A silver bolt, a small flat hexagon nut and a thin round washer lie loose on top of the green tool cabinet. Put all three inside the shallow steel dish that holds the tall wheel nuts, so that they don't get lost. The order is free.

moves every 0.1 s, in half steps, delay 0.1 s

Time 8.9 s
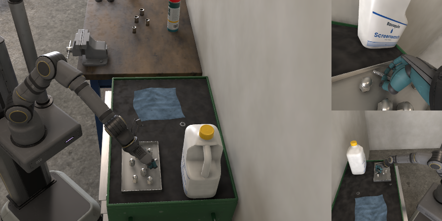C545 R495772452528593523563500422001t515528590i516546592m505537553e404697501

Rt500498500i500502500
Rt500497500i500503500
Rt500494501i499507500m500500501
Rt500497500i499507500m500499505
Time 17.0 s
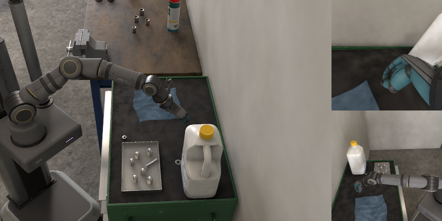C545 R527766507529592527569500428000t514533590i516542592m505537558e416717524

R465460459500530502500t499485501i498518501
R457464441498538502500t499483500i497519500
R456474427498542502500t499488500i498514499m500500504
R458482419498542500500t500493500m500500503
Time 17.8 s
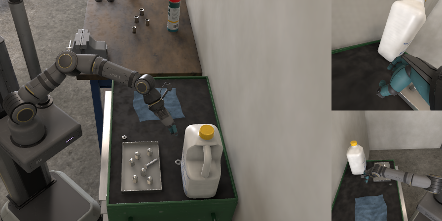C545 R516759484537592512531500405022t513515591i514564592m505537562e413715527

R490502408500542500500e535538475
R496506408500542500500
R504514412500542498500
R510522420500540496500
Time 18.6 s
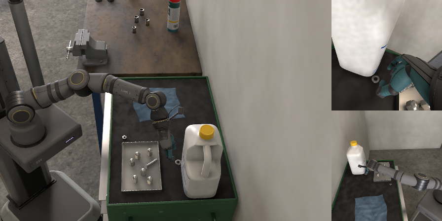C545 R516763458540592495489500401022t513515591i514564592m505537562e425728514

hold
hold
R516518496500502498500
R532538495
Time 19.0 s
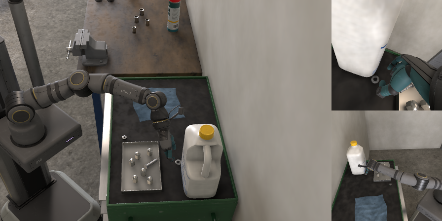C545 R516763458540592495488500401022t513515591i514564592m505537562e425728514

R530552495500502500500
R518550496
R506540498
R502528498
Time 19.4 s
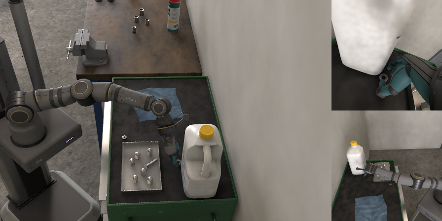C545 R521771457540592495487500401022t513515591i514564592m505537562e428734508

R500516498
hold
hold
Rt500503500i500497500
Rt500505500i500495500
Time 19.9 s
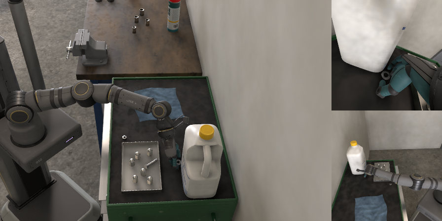C545 R521774457540591495487500401022t514515591i514564591m505537562e428736508

hold
Ri500495500
Rt500502500i500495500
Rt500502500i500495500
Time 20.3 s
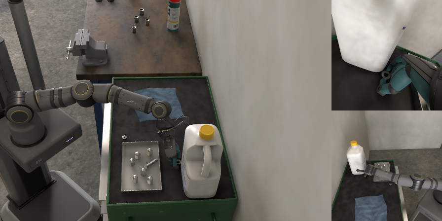C545 R521774457540591495487500401015t514519590i514558591m505537562e428736508

Rt500503500i500495500
Rt500503500i500495500
Rt500504500i500495500
Rt500499500i500499500
Rt500502499i501497498m500500499
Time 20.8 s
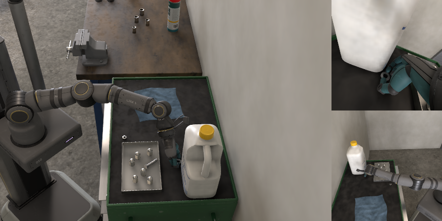C545 R521774457540591495487500401011t514521591i515553592m505537562e428736508

Rt500503498m500500497
Rt500505499i501496498
Rt500504499m500500497
Rm500500497
R498492498
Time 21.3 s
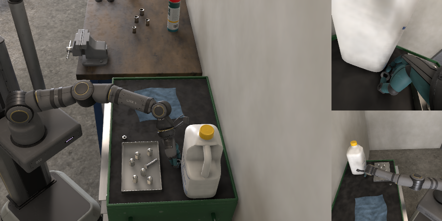C545 R521774457540591495487500401010t515522591i515554592m505537559e428736508

R498486498
R498478498t499502498m500500497
R496476498t499501499i500496499m500500498
R494472500m500500499
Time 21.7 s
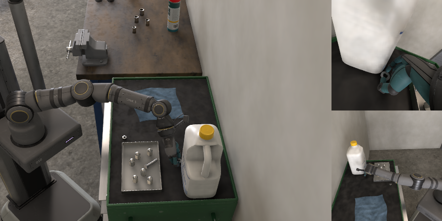C545 R521772457540591495487500401010t515522591i515554592m505537556e428735508

R492470500t500501499m500500501
R492478500
hold
R498496498
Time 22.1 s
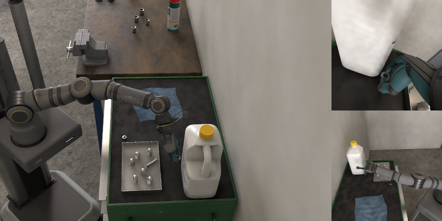C545 R520767457540591495487500401010t515522591i515553592m505537556e427732508

hold
hold
R470476489500494502500
R441456479498488506500
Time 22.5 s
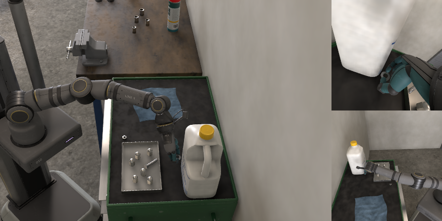C545 R520767457540591495487500401010t515522591i515553592m505537556e427732508

R411448466498484508500
R395458455498482510500e449420553
R387472449500480510500t500502499i501496498m500500501e443420537
R385482447502480510500e439422521
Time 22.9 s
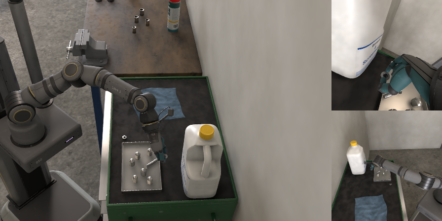C545 R505759451537593498498498400010t515522591i515553592m505537556e420720518

R383490445502480508500t500503498i501495497m500500499
R385496447502480508500
R397504451502482506500t499503498
R415514460502484506500i501495498m500501499
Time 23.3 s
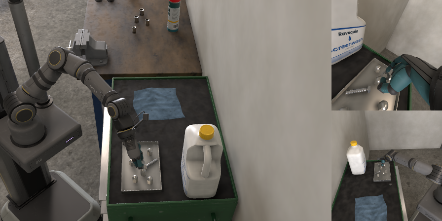C545 R485757441533595503511499401010t515522591i515554592m505537556e409705520

R447526473m500501499
R474536487
R492544496
R498550498t499502498i500496498
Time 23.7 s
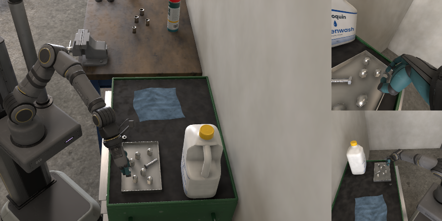C545 R476762437530595505517500401011t514523591i515554592m505538555e403698516

R498548496t499501499m500499501
R500544498t500501499
R500534498m500499502
R500522498i501497499m500500501
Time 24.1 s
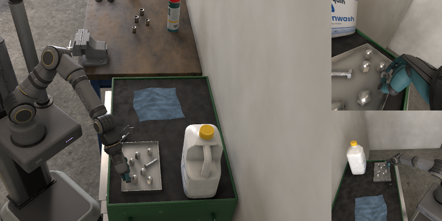C545 R476770437530595505516500401010t514522591i515554592m505537556e405700515

R498512498t500501500i500499500m500501500
R498504498t499500500i500501500
Rt499498500i499502500m500500499
Rt500497500i500503500
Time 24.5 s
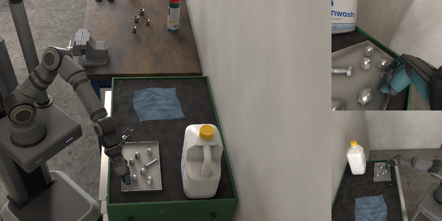C545 R476773437530595505516500401011t514522591i515554592m505538556e406701515

Rt499494500i499507500m500499502
Rt500496500m500499504
Rm500500505
Rm500500504
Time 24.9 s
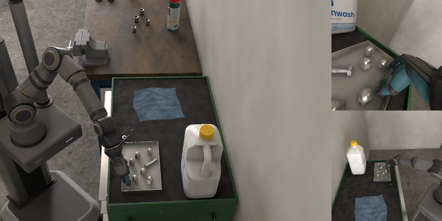C545 R476773437530595505516500401019t513517591i514561592m505536558e406701515

Rm500500503
hold
hold
R500486498m500500501
R500470498
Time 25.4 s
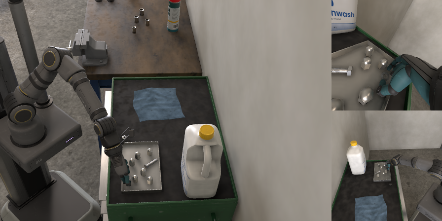C545 R476773437530595505516500401019t514517591i514561592m505536562e406701515

R500454500
R498446500500502500500
R498442508502514504500
R498444518504528508500
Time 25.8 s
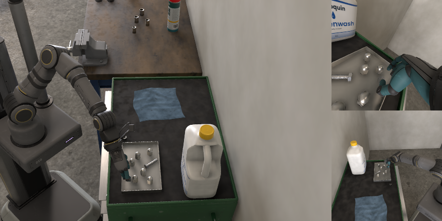C545 R476765437530595505515500401019t514517591i514561592m505536562e404699516

R495456536504540510500
R493470550502544510500
R491482560502546510500
R488490564500544510500
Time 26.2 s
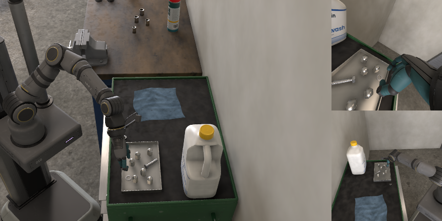C545 R474757444526597500492502400019t514517591i514561592m505536562e406704524

R488494566500544508500
R488496566500544506500
R488498566498546506500e513546534
R488500566498546506500
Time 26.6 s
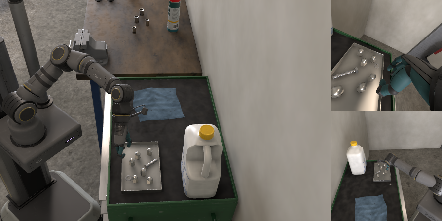C545 R472756456521598493465501406019t514517591i514561592m505536562e407712532

R488502566498546504500
R488502566496546502500
R488502564496546500500
R488502564496544500500
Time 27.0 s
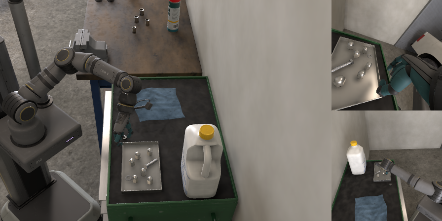C545 R470756467516598486440498420019t514517591i514561592m505536562e409719537

R488504564496544498500
R488506566494544496500
R488510566494544494500
R490516562494544494500
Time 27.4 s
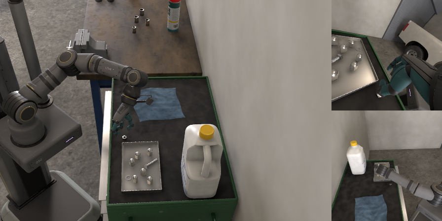C545 R467757479513597478421497439019t514517591i514561592m505536562e410723539

R491528552494544492500
R493538538494542492500
R496532520496530494500
hold
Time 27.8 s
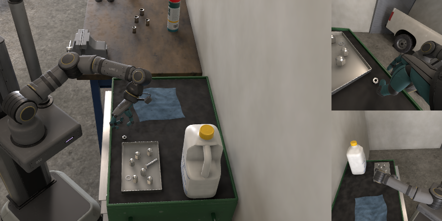C545 R466762488512595470408499462019t514517591i514561592m505536562e410728541

R498504500
hold
hold
R506520484500506500500
R511540474500512500500
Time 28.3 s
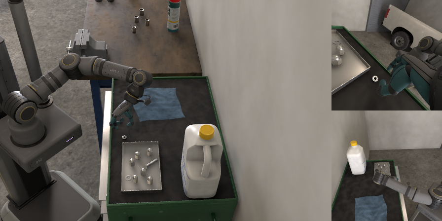C545 R466763489511595470406500465019t514517591i514561592m505536562e411729541

R511550474500512500500
R506548482500508500500e514528492
R502536492
R498526496t500503500i500497500
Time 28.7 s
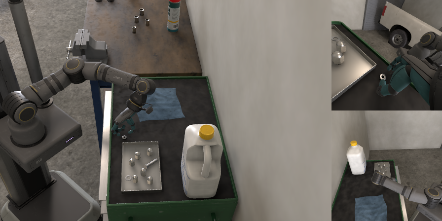C545 R467770485509595469404500471019t514517591i514561592m505536562e415732538

R498514498t501506500i501494500
R498508498
Ri501494500
Ri501494500
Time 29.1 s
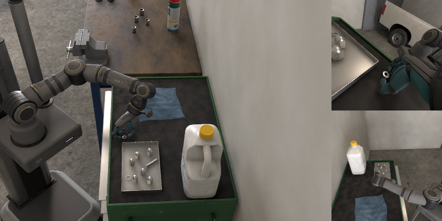C545 R467774485509595469404500472013t514521591i514557592m505536562e415734539

Ri501494500
Rt500502500i501494500
Rt500503500i500494500
R500498498t500500499i500499499
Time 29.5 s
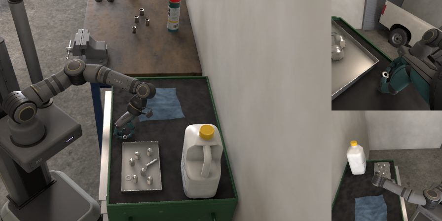C545 R467774485509595469404500472008t515523591i515550592m505536562e415734539

R500490498t500502499i500498498m500500499
R500480498t500504498i501497497m500500497
R498466498t500502499i500498499
R498460498t500502499i501497499m500500497
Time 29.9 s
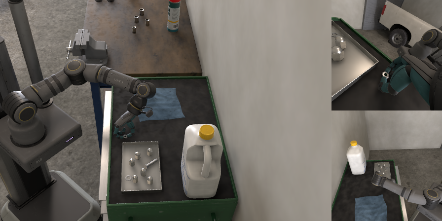C545 R467773485509595469404500472006t515524591i515549592m505536561e415734538

R500468498m500500497
hold
hold
R498498498
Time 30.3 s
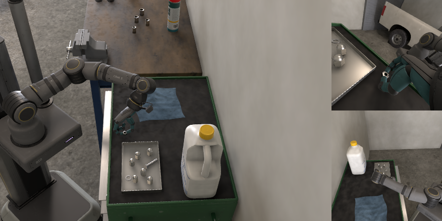C545 R467767485509595469404500472006t515525590i516550592m505536558e415731537

hold
R500496494500498500500
R513484474500490498500
R527472451500482498500
R542484427498474498500
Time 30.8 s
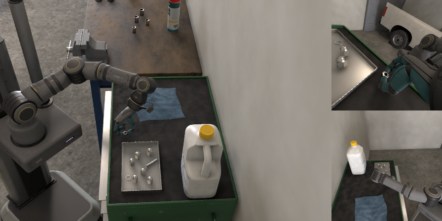C545 R469766483510594469405500469006t515525590i516550592m505536557e415731537

R550506415496470498500
R544532427496472498500
R529544447496478498500
R515542470496484498500i500496498e506526504
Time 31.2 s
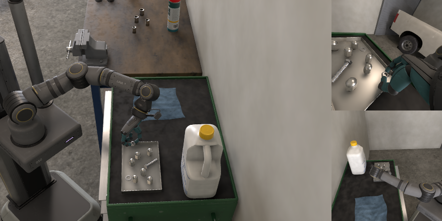C545 R477767470516594470412500453006t515525590i516550592m505536557e420731530

R506532486496490498500
R502518494498494498500t500501500i500499500
R500508498t500499500i500501500
Rt500498500
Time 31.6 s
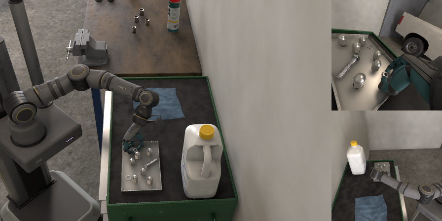C545 R479773467519593469415500448006t515525591i515550592m505536557e420735531

Rt500497500i501502499
Rt499497500i500503499
Rt499495500i499507500m500500501
Rt500498500m500500503
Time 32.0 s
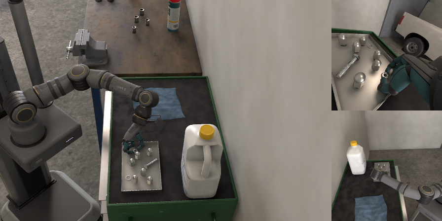C545 R479773467519593469415500448011t514521591i516553592m505536557e420735531

Rt500501500i499504500m500500504
Rt500502500
Rt500501500m500500502
hold
Rm500500501
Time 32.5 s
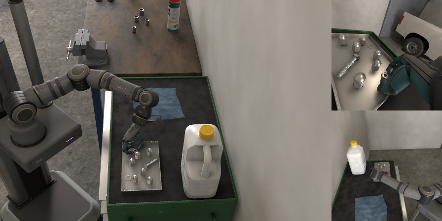C545 R479773467519593469415500448014t514521591i515558592m505536562e420735531

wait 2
R498480498
R498458498t499497500i499503500
R498430498t499492500i499508500
R496412500t499489501i499512501
R486400504t499490501i499510501
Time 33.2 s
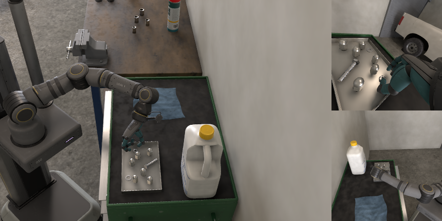C545 R478767467519593469415500448018t514518591i514561592m505536562e420732530

R472400507
R456412511
R446430515
R458458511
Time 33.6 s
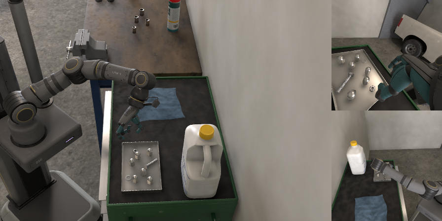C545 R474749469519593469415500448032t513509592i513571593m505536562e417724530

hold
R494496498
hold
hold
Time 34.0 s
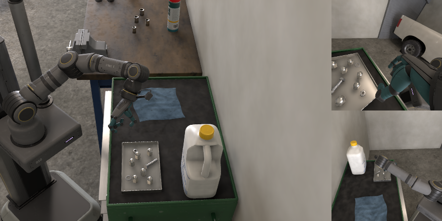C545 R469744470519593469415500448032t513508592i513571593m505536562e413721534

hold
hold
hold
hold
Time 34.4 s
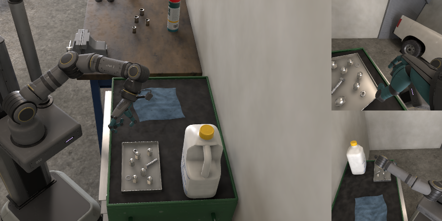C545 R469744470519593469415500448032t513508592i513571593m505536562e413721534

hold
hold
hold
hold
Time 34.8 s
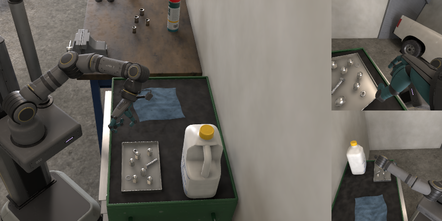C545 R469744470519593469415500448032t513508592i513571593m505536562e413721534

done
